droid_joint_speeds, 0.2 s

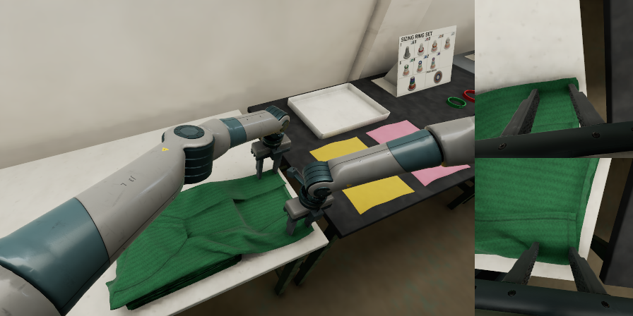R joints 84 37 -125 116 -115 59 -114, 472 -199 25, 0 0 -100, 38 -93 0, 58. L joints 71 -15 -99 31 84 -72 -110, 695 -116 24, -1 0 -100, 38 -93 0, 57. Torso joints 813. Base. Head 0 48. Camera 136 -3 737, 67 0 -75, 0 -100 0

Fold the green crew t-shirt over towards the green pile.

[-0.01, 0.00, 0.00, -0.01, 0.00, 0.00, 0.00, 0.55, -0.01, -0.01, 0.00, -0.02, 0.00, 0.00, -0.01, 0.55, 0.000, 0.000, 0.000, 0.00, 0.00, 0.00]
